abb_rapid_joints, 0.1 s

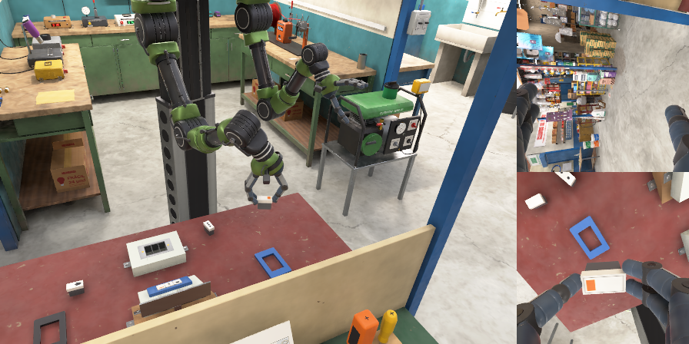R joints 8 33 89 33 -97 134, 671 -241 283, -1 0 -100, -64 -77 0, 40, tips 0 -29 145, 12 28 146, -12 29 147. L joints 0 16 135 0 -115 0, 621 220 450, 97 0 -26, -26 0 -97, 126, tips 0 75 145, 12 -74 147, -12 -74 147. Torso joints 769. Base. Camera 1279 -858 921, -61 59 -54, 67 74 4
T_ROB_R: MoveAbsJ [7.9,33.5,88.7,33.4,-97.1,133.8], vmax, fine, tool0;
T_ROB_R: g_MoveTo 40.2;
T_ROB_R: Set_thumb [0.0,-28.8,145.3];
T_ROB_R: Set_index [11.5,27.9,146.2];
T_ROB_R: Set_middle [-11.5,29.0,146.6];
T_ROB_L: MoveAbsJ [-0.2,15.5,134.7,-0.3,-115.1,-0.1], vmax, fine, tool0;
T_ROB_L: g_MoveTo 126.1;
T_ROB_L: Set_thumb [0.0,75.2,145.4];
T_ROB_L: Set_index [11.5,-74.1,146.5];
T_ROB_L: Set_middle [-11.5,-74.1,146.5];
Set_torso [768.6];
Set_base [0.0,0.0,0.0];

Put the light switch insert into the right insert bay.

T_ROB_R: MoveAbsJ [13.4,24.7,99.4,29.8,-96.0,140.2], vmax, fine, tool0;
T_ROB_R: g_MoveTo 25.3;
T_ROB_R: Set_thumb [0.0,-23.5,144.3];
T_ROB_R: Set_index [11.5,24.5,145.8];
T_ROB_R: Set_middle [-11.5,24.0,145.6];
T_ROB_L: MoveAbsJ [-0.2,15.6,134.7,-0.3,-115.2,0.0], vmax, fine, tool0;
Set_base [0.2,0.1,0.0];
